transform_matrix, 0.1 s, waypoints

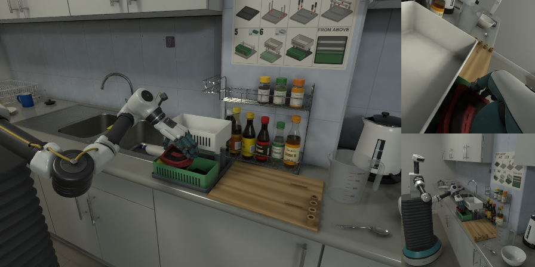R 430 -588 974, 19 -6 -98, 3 -100 6, 96, tips 15 -22 118, 21 98 127, 4 105 125, -13 99 121, -28 97 106. Base. Camera -261 -1022 1376, 82 43 -38, 46 -89 -1
matrix: 0.981 0.033 0.192 0.430 0.045 -0.997 -0.057 -0.588 0.190 0.064 -0.980 0.974; gripper: 0.096; thumb: 0.015 -0.022 0.118; index: 0.021 0.098 0.127; middle: 0.004 0.105 0.125; ring: -0.013 0.099 0.121; little: -0.028 0.097 0.106
base: 0.000 0.000 0.000

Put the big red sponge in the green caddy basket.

matrix: 0.974 0.023 0.224 0.437 0.038 -0.997 -0.061 -0.616 0.222 0.068 -0.973 0.963; thumb: 0.015 -0.019 0.119; index: 0.021 0.099 0.125; ring: -0.012 0.098 0.121; little: -0.027 0.098 0.105
base: 0.000 0.000 -0.001
